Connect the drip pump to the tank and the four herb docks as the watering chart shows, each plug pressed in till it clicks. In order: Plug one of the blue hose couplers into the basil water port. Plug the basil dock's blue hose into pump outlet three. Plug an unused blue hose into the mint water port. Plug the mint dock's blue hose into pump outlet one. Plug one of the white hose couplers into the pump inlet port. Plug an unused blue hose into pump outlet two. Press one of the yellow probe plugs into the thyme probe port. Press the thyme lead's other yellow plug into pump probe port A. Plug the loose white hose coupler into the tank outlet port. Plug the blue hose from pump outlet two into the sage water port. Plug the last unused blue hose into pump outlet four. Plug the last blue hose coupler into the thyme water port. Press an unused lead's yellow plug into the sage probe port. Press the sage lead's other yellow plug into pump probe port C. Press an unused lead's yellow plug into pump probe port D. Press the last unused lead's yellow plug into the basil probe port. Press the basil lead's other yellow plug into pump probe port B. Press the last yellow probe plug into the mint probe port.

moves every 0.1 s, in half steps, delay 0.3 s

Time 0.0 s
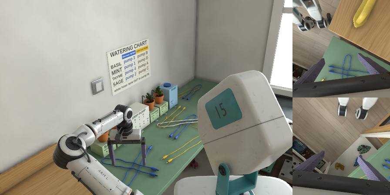C526 R581698478500600500400500505128e639642431 L470690464500600500400500505128e435617398

hold
R500494500 L500494500
R500482500e500482500 L500482500e500482500
R500466500e500464500 L500466500e500464500
R500454500e500456500 L500454500e500456500
R500448500e498454499 L500448500e501456498
R500456500e498458499 L500456500e501458498
R500462500e500462500 L500462500e500462500
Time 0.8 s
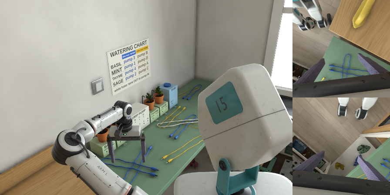C526 R581691478500600500400500505128e639635431 L470683464500600500400500505128e435610398

R500462500e500462500 L500462500e500462500
R500468500e502464501 L500468500e499464502
R500484500e502476501 L500484500e498472503
hold
hold
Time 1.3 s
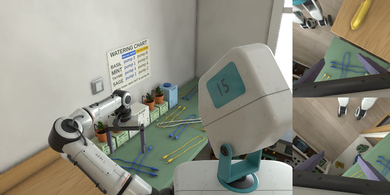C526 R581680478500600500400500505128e639626431 L470673464500600500400500505128e435601397

hold
hold
R494510494499510509500 L488498500503494502500
R487524490495522520500 L474498500508488502500
R483534485491532530500 L462500500512484503500
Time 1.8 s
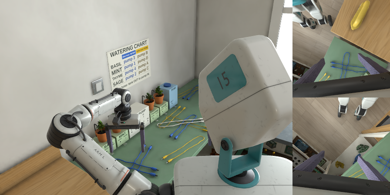C526 R581679478500600500400500505128e639623431 L470672464500600500400500505128e435598398

R478538479489542538500 L455502500515480502500
R475534475485548543500 L456504499515478502500
R478528475481550542500 L461506499515480502500
R480520476479552539500 L465506500516482501500
R481512477477550537500 L471508498517482499500
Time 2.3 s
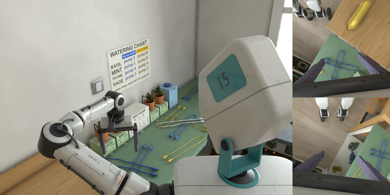C526 R577687474474597496409477534128e649631429 L460672464497599510400498491128e430600391

R484504476474550538500 L477510500515482498500
R489500479472550537494 L485510502515484495494
R494496482471550536500e550522446 L492510502515486495500
R498492485469548535487 L496512502513488494487
R502490485467548534500 L501510503513490494500
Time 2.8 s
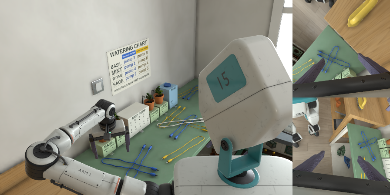C526 R571691467436577500455463582128e668645415 L452674464496596526404504472128e421613380

R506488487466548533493 L506510506513492494493
R510484492466546533500 L510510506511492493500
R515482495466546533493 L515508507511494493493
R521484496466546533500 L516506508511496493500
R525484497466546533493 L519504507510496492493
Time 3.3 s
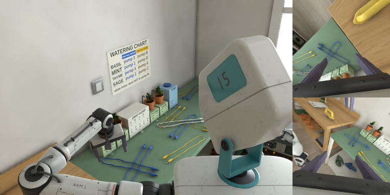C526 R572689463419557512504484599108e678649402 L453677465499593538407513465108e417624376

R530484497463546534500 L525504509511496490500
R533486499463544534493 L531504510514498490493
R538486500466544533500 L544500513516498486500
R542488500466546533493 L551502513517500484493
R548492499463546534500 L539522505511502493500
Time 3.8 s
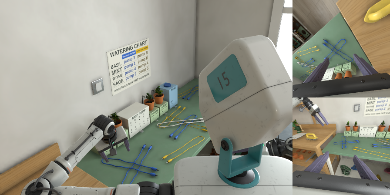C526 R580683463415537537548530582087e687649382 L459679468505587549411526463087e415643376

R550494498465544535493 L521542501502504504493
R553496498467546534500 L512542500499506506500
R555494499466546536493 L510530499499506506493e498484499
R538480519469542542500 L508524498e502484501
R520468540473538547493 L507516500501502503493e501498503
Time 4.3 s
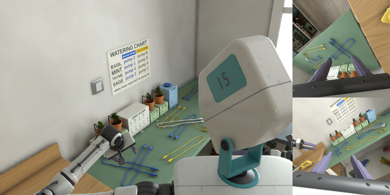C526 R594681462427528562560570539073e690643365 L468685470510583555411532467073e416650376

R512464550475536548500 L506512501499502502500e501510506
R515466549474534550493 L506510501499504502493e504514509
R517474545474534550500 L509512501500504504500
R520480543474536550493 L512516500501504506493
R524488538473536551500e497504531 L517518503501506506500
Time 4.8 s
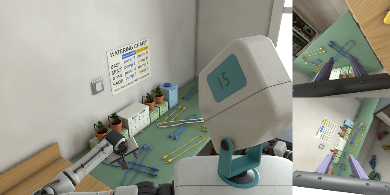C526 R600674471442520579533595500052e690643364 L470690470509583554409530470052e416649377

R522496533473534551493e496506530 L522522502501508506493
R523502528472534549500 L527522502502508508500
R524514522470534549494 L528522503502508508494
R524518517470536549500 L532518506504510509500
R523524512471536548500 L534516507504512509500
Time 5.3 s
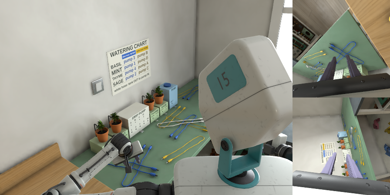C526 R607671482464520591474592470038e689647374 L475695470507583555406524476038e419659382

R518530504469536547500 L535512508504512509500
R518538497467536546500 L536510506505512510500
R515542491467538543500 L538506507507512511500
R513544482467538543500 L540504508507512511500
R510548473465540542500 L541502506508512510500
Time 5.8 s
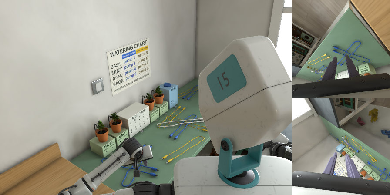C526 R612678485482533592429561464032e687650380 L484699472506582557402517486032e423667389

R508552465464542539500e487508532 L539498505510512511500
R503552457465542535500e489502533 L538496507510512511500
R503548453465540530500e487508529 L538496507510512511500
R501538456469532523500e489510521 L532496506509510508500
R499526467479522515500e493504515 L522494502506506506500
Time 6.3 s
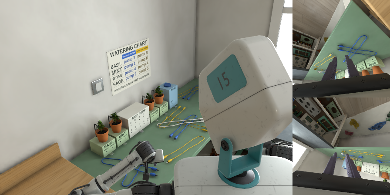C526 R616693476499562579402513488032e684653389 L496700474504577563400505500032e432676399

R499514483489512507500 L512496500502504504500
hold
hold
R500498500
hold
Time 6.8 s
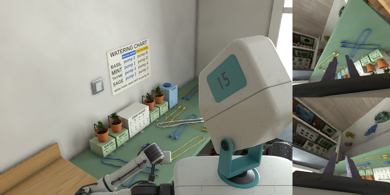C526 R616699469504574567400500505032e682654393 L501699475503574567400500505032e436678403

hold
B502500498
B507500492
B514500483
B521499474
R502502501 B529499465
L503500502 B535499457
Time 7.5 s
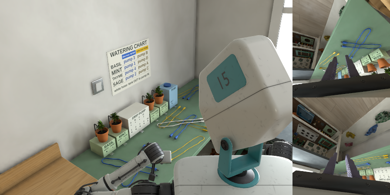C526 R617698469504574567400500506032e682654393 L502698476504574567400500506032e436678405

R502502501 B541498450
B546498444
B551497438
B555496432
R503502499 B559496428
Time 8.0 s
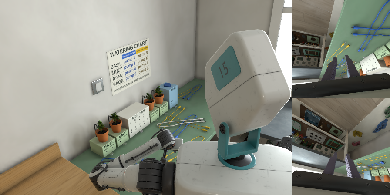C526 R639698476515574565403500523032e691654389 L527699503515574565403500523032e452678448

B562496425
L502500501 B563496423
B564495421
B564495421
B564495422
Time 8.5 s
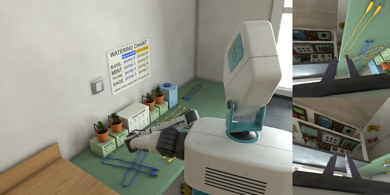C526 R676699479533574558413500549032e703654381 L576699536532575558413500549032e490678505

B562496424
B559496427
B556496431
B553497435
B549497440
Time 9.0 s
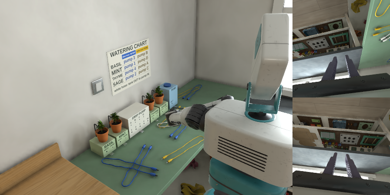C526 R716699471549574546431500573032e712654369 L638699555548575546431500573032e546678551

L498500499 B543498447
B537498455
R497498501 B531499462
R499498502 L497498501 B524500470
B517500479
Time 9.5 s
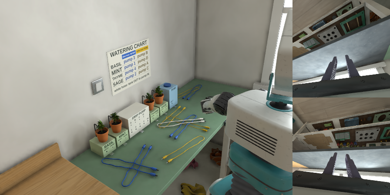C526 R742699458557574534448500586032e716654361 L684699557557575534449500586032e587678571

B510500488
R499498502 L497498501
R499500502 L497500501 B501500504
B502500510
B505500516
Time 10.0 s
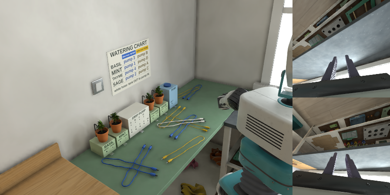C526 R754699450560574528458500591032e718654356 L705699554560575528458500591032e611678578

B507500521
L499500502 B509500527
B510500533
R499500502 B512501538
B514501543
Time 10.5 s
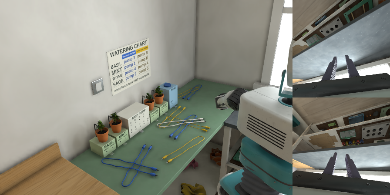C526 R756699459559574532453500588032e727654365 L701699560559574532453500588032e604678579

R501500503 B515501548
B516500553
L499500502 B517501557
B518501561
B520501565
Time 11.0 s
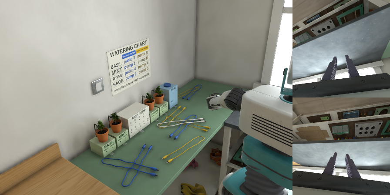C526 R759699485553574541439500579032e747654389 L688699576553574541439500579032e589678578

B521501569
B522502572
B522502575
B523502577
R499498502 L498500499 B524501579
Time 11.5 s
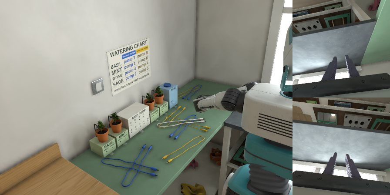C526 R756699520542574552423500563032e765654421 L667699593542574552423500563032e571678573

L498500499500498500500 B525501580
B525502582
R498500499 B525502583
B525502583
B525502582
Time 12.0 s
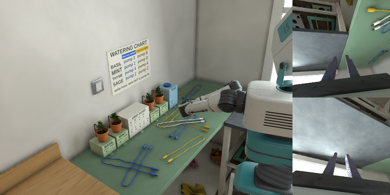C526 R738699570523574563406500534032e779654485 L629699609522574563406500534032e543678557

B524502581
B524502581
B524502580
R500500500 B524502578
B523502575
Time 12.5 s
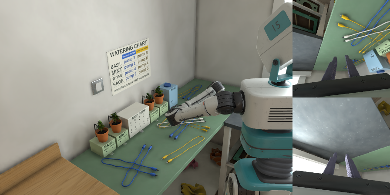C526 R705699609502575567400500503032e771654541 L590699612501574567400500502032e525678535

B522501573
L500500500 B521501570
B520501566
B519501562
B518501559
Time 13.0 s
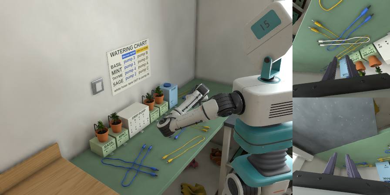C526 R665699634482574564404500473032e750654588 L555699603482574564404500472032e516678511

L500500500 B516501555
B515501550
B514501545
R502500501 L502500501 B512500539
B510500534
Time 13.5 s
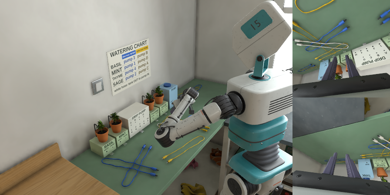C526 R633699645469575559412500453032e729654614 L532699591468574559412500453032e513678495

B509500529
B507500524
R501500498 L499500502 B505500518
R503500499 L502500501500502500500 B503500511
L502500501 B502500505
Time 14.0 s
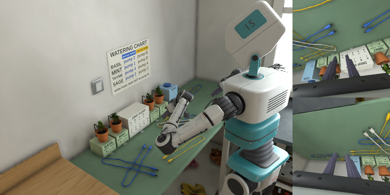C526 R611699648460574554419500441032e709654631 L518699579460574554420500440032e514678482

R502500501
hold
hold
hold
hold
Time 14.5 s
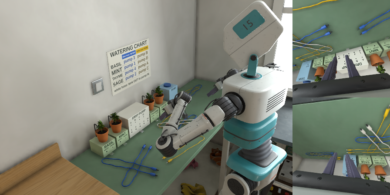C526 R605699648458574552422500438032e704654635 L515699577459574552422500438032e514678479

L498502492500508500500
L495504481498518499500
L492510464495532497500
L488512450495544497500
L487512445495550497500
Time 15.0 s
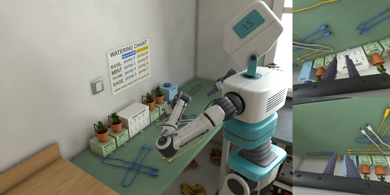C526 R605699648458574552422500438032e705654635 L515699575461575554419500441032e514677476

L490510444495552497500
L490510447495550497500
L488508450494546499500
L484508453496544500500
L484508450496546500500e517468484
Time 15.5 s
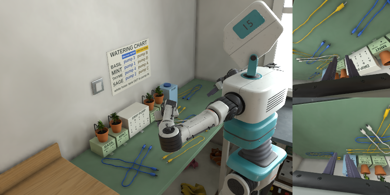C526 R605699648458574552422500438032e705654635 L512703560491579561401500486032e517637445

L484510446494550501500e510504487
L487514441494556501500e502518492
L489518434494562501500
L488520432493568503500
L486526428492570505500
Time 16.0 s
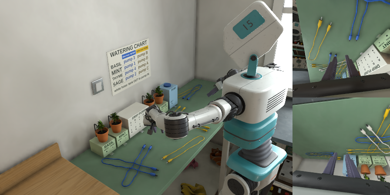C526 R605699648458574552422500438032e704654635 L507706545518582554405500531032e521628441

L483532428492570505500
L485536429493568507500
L485536429495568509500
L482536430495570509500
L482538430495570509500
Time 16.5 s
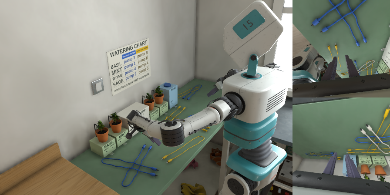C526 R605699648458574552422500438032e705654635 L503712527541585533439500579032e518638444

L482538430496568510500
L482536430498568511500
L482534437499562509500
L484528446500554507500
L487520459500540507500
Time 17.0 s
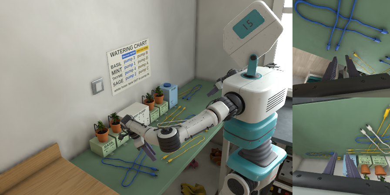C526 R605699648458574552422500438032e704654635 L498723506545590498506499600032e515649450

L492514474500526504500
L497508486499512502500
L499502497500504500500
hold
L499500502
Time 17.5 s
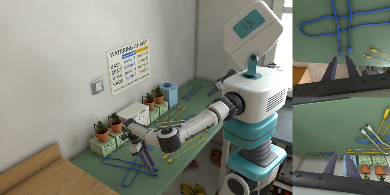C526 R605699648458574552422500438032e704654635 L495728496538591484539500592032e515649449

hold
L500514500
L500528500500502500500
L500538500
L500540500
L501534498
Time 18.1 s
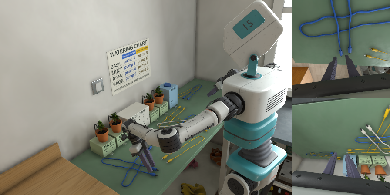C526 R605699648458574552422500438032e704654635 L495729496537591484539500592032e515650450

L501526498
L500514500
hold
L499502502499500502468
hold
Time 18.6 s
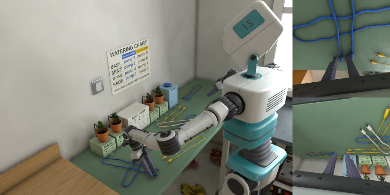C526 R605699648458574552422500438032e704654635 L495739496538591484540500592032e515654451

hold
hold
L498502496500500500500
hold
L499502497
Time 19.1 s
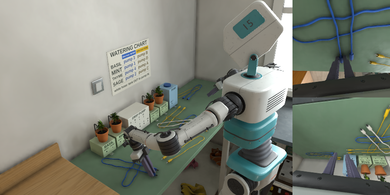C526 R605699648458574552422500438032e705654635 L495739497537591484540500592014e515654452

hold
hold
L499500497
L499492497
L500482500500498500500
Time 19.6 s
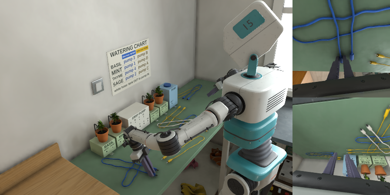C526 R605699648458574552422500438032e704654635 L495739496537591484540500592013e515654451

L494472506500488500500
L486468510500478500500
L475470518500462500500
L467476522499450497500
L463484526499442497500
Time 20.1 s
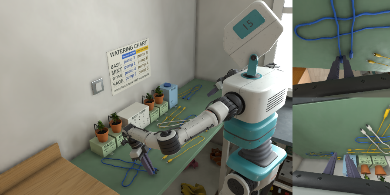C526 R605699648458574552422500438032e704654635 L493734497538591487532500595013e515652451

L459490529500436500500
L458490530500434500500
L456490529500434500500e497492501
L456492529500434500500
L456490529502434501500
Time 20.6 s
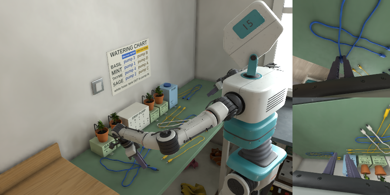C526 R605699648458574552422500438032e704654635 L484729504541591508481500598013e514654452

L457492528503434499500
L454492528503432499500
L456496529500432500500
L456500529500434500500
L456502529502434501500
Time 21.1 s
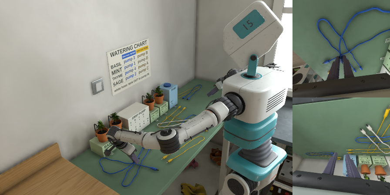C526 R605699648458574552422500438032e704654635 L472727512529590532426500567013e514651451

L456506529502434501500
L455506527502434501500
L455506527503434499500
L455508527503432499500
L456508529502432501500
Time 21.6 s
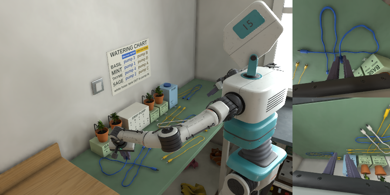C526 R605699648458574552422500438032e704654635 L458727521501590544400500502013e516647448

L456506529502434501500
L454506528502436501500
L454510528500442500500
L456512529500452500500
L462514528499468502500
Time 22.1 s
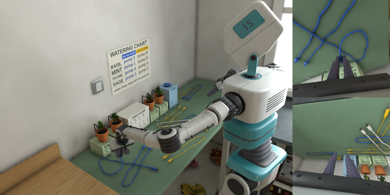C526 R605699648458574552422500438032e704654635 L445729528474589537418500442013e514652451

L466516524499482502500
L476512516502490501500
L486508510
L494504506
hold
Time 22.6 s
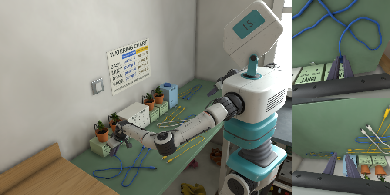C526 R605699648458574552422500438032e704654635 L436733535465589529437500423013e512662461

hold
hold
L492498502495500497500
L486498508493500493500
L489498510
L493500507
